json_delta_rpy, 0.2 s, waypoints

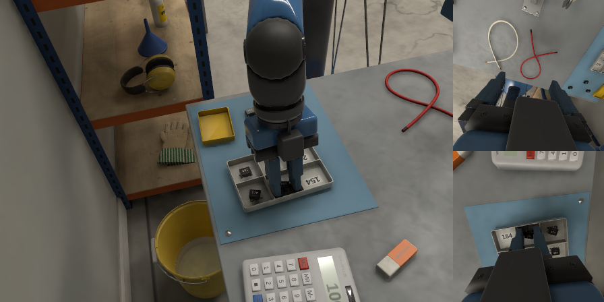R 628 -453 19, 24 -1 -97, -6 -100 0, 23. L 554 -98 197, 0 0 -100, 0 -100 0, 94. Camera 953 -629 528, -63 17 -76, 34 94 -8

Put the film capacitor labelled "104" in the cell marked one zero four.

{"right": {"position": {"x": 0.1, "y": -0.2, "z": 0.0}, "grip": 0.14}, "left": {"position": {"x": 0.1, "y": -0.1, "z": 0.0}}}
